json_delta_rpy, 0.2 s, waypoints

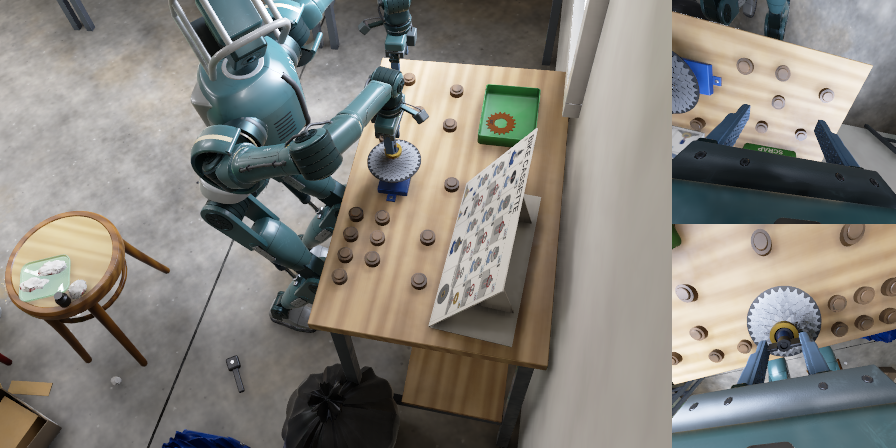R 377 1 164, 0 0 -100, -3 -100 0, 43. L 343 243 188, 1 -1 -100, -3 100 -1, 90. Base. Camera 691 -1012 1462, -25 48 -84, 95 27 -13

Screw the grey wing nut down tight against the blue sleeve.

{"right": {"position": {"x": -0.7, "y": 1.1, "z": 0.1}, "rotation": {"roll": 0.0, "pitch": 0.0, "yaw": -5.0}, "grip": 0.30}, "left": {"position": {"x": 0.1, "y": -0.6, "z": 0.4}, "rotation": {"roll": 0.2, "pitch": -0.1, "yaw": 0.5}}, "base": {"forward": 0.1, "left": 0.2, "turn_left": 0.0}}
